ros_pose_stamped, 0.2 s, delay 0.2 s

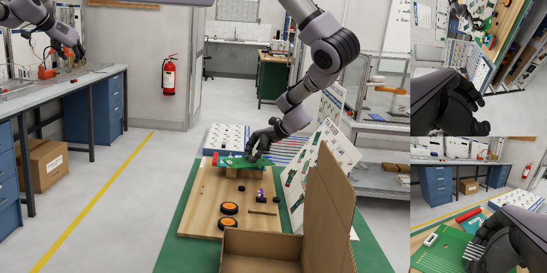R 185 -333 134, -8 43 -90, 97 24 3, 25, tips 15 22 125, 22 62 125, 5 62 125, -12 43 55, -28 40 51. L 400 310 431, 65 0 -76, 14 98 11, 24, tips 15 -27 124, 22 -66 125, 5 -67 125, -11 -40 66, -27 -38 59. Base. Camera -978 39 597, 94 -16 -31, -15 -99 6
right_pose: {position: {x: 0.1845, y: -0.3329, z: 0.1342}, orientation: {x: -0.597, y: -0.770, z: -0.147, w: 0.168}}
right_gripper: {position: 0.0246}
right_thumb: {thumb_x: 0.0147, thumb_y: 0.0224, thumb_z: 0.1246}
right_index: {index_x: 0.0218, index_y: 0.0619, index_z: 0.1253}
right_middle: {middle_x: 0.0050, middle_y: 0.0619, middle_z: 0.1252}
right_ring: {ring_x: -0.0118, ring_y: 0.0428, ring_z: 0.0555}
right_little: {little_x: -0.0277, little_y: 0.0402, little_z: 0.0508}
left_pose: {position: {x: 0.3996, y: 0.3101, z: 0.4307}, orientation: {x: 0.083, y: 0.935, z: 0.030, w: 0.343}}
left_gripper: {position: 0.0244}
left_thumb: {thumb_x: 0.0152, thumb_y: -0.0271, thumb_z: 0.1239}
left_index: {index_x: 0.0222, index_y: -0.0665, index_z: 0.1254}
left_middle: {middle_x: 0.0050, middle_y: -0.0667, middle_z: 0.1252}
left_ring: {ring_x: -0.0113, ring_y: -0.0400, ring_z: 0.0655}
left_little: {little_x: -0.0270, little_y: -0.0375, little_z: 0.0591}
base: {forward: 0.0000, left: 0.0000, turn_left: 0.000}

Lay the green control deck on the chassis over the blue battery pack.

right_pose: {position: {x: 0.2539, y: -0.3381, z: 0.1414}, orientation: {x: -0.710, y: -0.668, z: -0.170, w: 0.142}}
right_gripper: {position: 0.0096}
right_thumb: {thumb_x: 0.0168, thumb_y: 0.0451, thumb_z: 0.1187}
right_index: {index_x: 0.0208, index_y: 0.0510, index_z: 0.1222}
right_middle: {middle_x: 0.0050, middle_y: 0.0519, middle_z: 0.1212}
right_ring: {ring_x: -0.0116, ring_y: 0.0424, ring_z: 0.0557}
right_little: {little_x: -0.0274, little_y: 0.0395, little_z: 0.0514}
left_pose: {position: {x: 0.3995, y: 0.3101, z: 0.4306}, orientation: {x: 0.083, y: 0.935, z: 0.030, w: 0.342}}
left_gripper: {position: 0.0248}
left_thumb: {thumb_x: 0.0153, thumb_y: -0.0272, thumb_z: 0.1239}
left_index: {index_x: 0.0219, index_y: -0.0667, index_z: 0.1254}
left_middle: {middle_x: 0.0050, middle_y: -0.0674, middle_z: 0.1252}
left_ring: {ring_x: -0.0115, ring_y: -0.0400, ring_z: 0.0656}
left_little: {little_x: -0.0273, little_y: -0.0375, little_z: 0.0591}
base: {forward: 0.0000, left: -0.0001, turn_left: 0.000}
